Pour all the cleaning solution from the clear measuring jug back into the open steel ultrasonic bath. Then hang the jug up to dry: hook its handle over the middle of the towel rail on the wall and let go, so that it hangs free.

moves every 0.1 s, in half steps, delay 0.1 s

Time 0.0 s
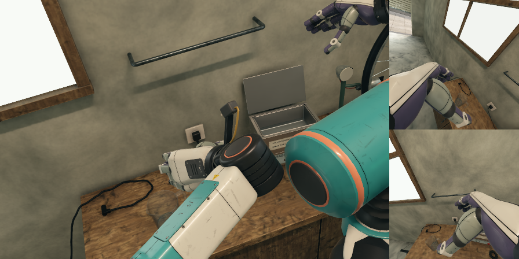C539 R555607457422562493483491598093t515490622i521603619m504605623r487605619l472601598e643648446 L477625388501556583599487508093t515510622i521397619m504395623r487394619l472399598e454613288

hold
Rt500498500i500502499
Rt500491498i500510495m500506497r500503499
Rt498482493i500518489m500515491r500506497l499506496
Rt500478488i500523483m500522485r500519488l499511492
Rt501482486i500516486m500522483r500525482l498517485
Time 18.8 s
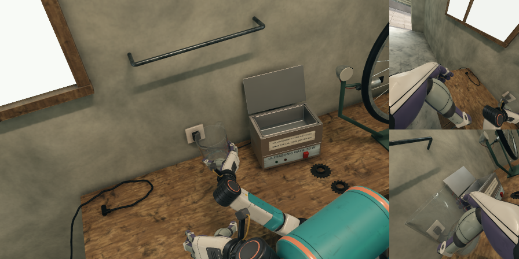C539 R481741509444523580580491559093t515491622i521609615m503608622r487606619l471601598e550783439 L477691388501556583599487508093t515510622i521397619m504395623r487394619l472399598e444696307

R588460541504524491500t499529501m502481503e526488529
R588462541504522491500e530486531
R588464541505522489500e534486532
R588466541506524487500e538484530
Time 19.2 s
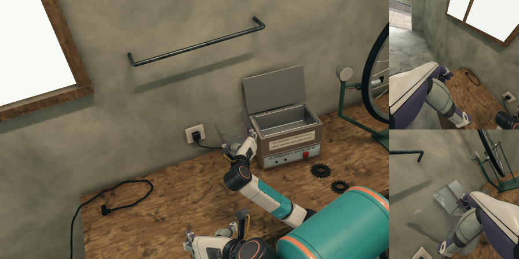C539 R503732520462524589589483542093t514491622i521609615m504608622r487606619l471601598e556780445 L477691388501556583599487508093t515510622i521397619m504395623r487394619l472399598e444696307

R588470541506524487500e541482529
R588472544507522486500
R588474544508522484500
R591476543508522484500
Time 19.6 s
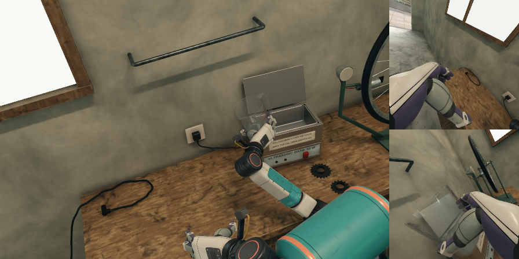C539 R521726528478523595592473528093t514491622i521609615m504608623r487606619l471601598e565776451 L477691389501556583599487508093t515510622i521397619m504395623r487394619l472399598e444696307

R589482547508520481500e560482522
R585486549508520477500e565480521
R586490547509520475500e567480515
R586496547510518473500e568480509
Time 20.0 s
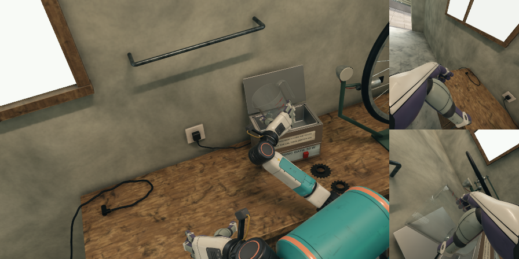C539 R541722539497519598590458511093t514491622i521609615m504608623r487606619l471601598e578773456 L477691388501556583599487508093t515510622i521397619m504395623r487394619l472399598e444696307

R584502548510516471500e569482505
R575510547509514468500e565482500
R568518542509512468500e562482497
R559524538508508467500
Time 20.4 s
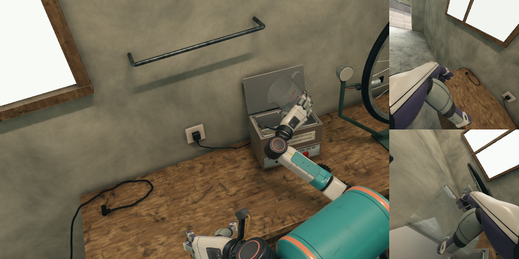C539 R561724551513510599577436496093t514491622i521609615m504608623r487606619l471601598e592769457 L477691388501556583599487508093t515510622i521397619m504395623r487394619l472399598e444696307

R546528535506506466500
R533526529505504470500
R522524521503502478500
R512516510501500484500t499528501m501480502r500493502
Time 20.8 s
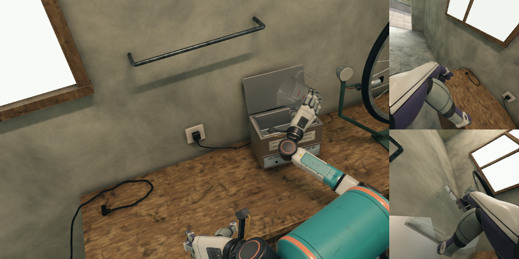C539 R570729558518502598560420491093t514491622i521609615m504608623r487606619l471601598e602765456 L477691389501556583599487508093t515510622i521397619m504395623r487394619l472399598e444696307

R507510504499500490500
hold
R500500500
hold
